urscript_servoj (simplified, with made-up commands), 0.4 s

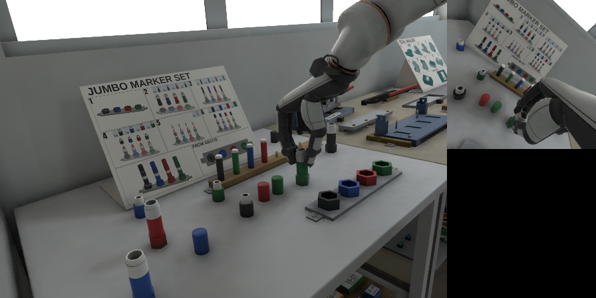R joints -15 -4 120 -15 32 1, 574 147 919, 0 0 -100, 98 17 0, 16, tips 22 46 176, 34 82 178, 9 85 178, -14 57 91, -30 56 82. Torso joints 376. Base. Camera 60 553 1167, 87 -37 -32, -42 -90 -10
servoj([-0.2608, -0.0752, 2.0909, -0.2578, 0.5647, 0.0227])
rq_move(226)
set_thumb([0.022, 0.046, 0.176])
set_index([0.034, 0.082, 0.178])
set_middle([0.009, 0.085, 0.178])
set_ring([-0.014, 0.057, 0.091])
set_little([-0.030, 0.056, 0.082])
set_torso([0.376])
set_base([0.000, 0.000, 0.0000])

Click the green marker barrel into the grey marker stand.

rq_move(255)
set_thumb([0.024, 0.071, 0.168])
set_index([0.032, 0.071, 0.173])
set_middle([0.008, 0.072, 0.172])
set_ring([-0.014, 0.058, 0.084])
set_little([-0.030, 0.057, 0.077])
